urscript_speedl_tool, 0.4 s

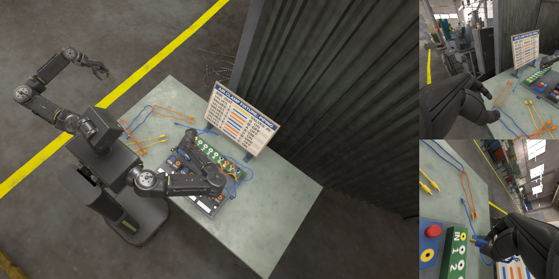R 41 1455 678, 37 93 9, -19 -3 98, 2, tips 13 29 104, 13 49 105, 5 38 52, -9 36 47, -18 35 43. L -464 1255 934, 34 82 -46, -80 0 -60, 14, tips 12 -21 104, 13 -58 105, 5 -36 62, -9 -34 55, -18 -33 50. Base. Camera 1652, 9 90 42, 100 -10 0

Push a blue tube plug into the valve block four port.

speedl(in_tool([-0.124, -0.081, 0.218, 0.28, -0.68, 0.42]), a=5) # right
rq_move(255) # right
set_thumb([0.000, 0.000, 0.000]) # right
set_index([0.000, 0.000, 0.000]) # right
set_middle([0.000, 0.000, 0.000]) # right
set_ring([0.000, 0.000, 0.000]) # right
set_little([0.000, 0.000, 0.000]) # right
speedl(in_tool([0.000, 0.000, 0.000, 0.00, 0.00, 0.00]), a=5) # left
rq_move(212) # left
set_thumb([0.000, 0.000, 0.000]) # left
set_index([0.000, 0.000, 0.000]) # left
set_middle([0.000, 0.000, 0.000]) # left
set_ring([0.000, 0.000, 0.000]) # left
set_little([0.000, 0.000, 0.000]) # left
set_base([0.000, 0.000, 0.000])
